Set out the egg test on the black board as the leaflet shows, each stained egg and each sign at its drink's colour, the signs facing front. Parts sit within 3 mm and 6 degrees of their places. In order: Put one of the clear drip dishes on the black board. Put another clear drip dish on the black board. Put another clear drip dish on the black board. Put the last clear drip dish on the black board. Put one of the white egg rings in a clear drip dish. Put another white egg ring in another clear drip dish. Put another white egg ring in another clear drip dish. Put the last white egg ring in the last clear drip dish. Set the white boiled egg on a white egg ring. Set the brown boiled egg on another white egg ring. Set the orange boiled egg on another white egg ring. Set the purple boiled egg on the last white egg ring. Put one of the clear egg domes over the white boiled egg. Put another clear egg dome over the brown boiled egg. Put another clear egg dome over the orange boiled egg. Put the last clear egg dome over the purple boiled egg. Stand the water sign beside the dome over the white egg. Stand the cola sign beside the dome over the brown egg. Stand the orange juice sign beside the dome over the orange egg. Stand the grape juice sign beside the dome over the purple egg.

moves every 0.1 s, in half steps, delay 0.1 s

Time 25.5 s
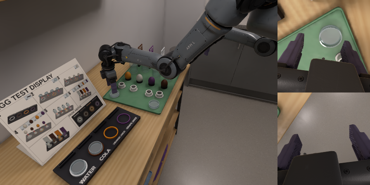C539 R598650533500600500589500546094e654599462 L454653453500600499456501590073e528592409

L502518518
L499512504
L499504502
hold
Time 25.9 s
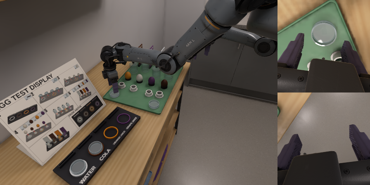C539 R598650533500600500589500546094e654599462 L454656457500600500455500589073e528589414

hold
L501512498
L501524498e501494513
L500536500
L499540502
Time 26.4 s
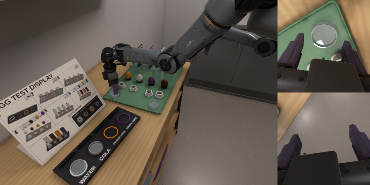C539 R598650533500600500589500546094e654599462 L454659457500600500455500590073e528589415

L502532501
L502518501500500500477
L499508502
L497504501
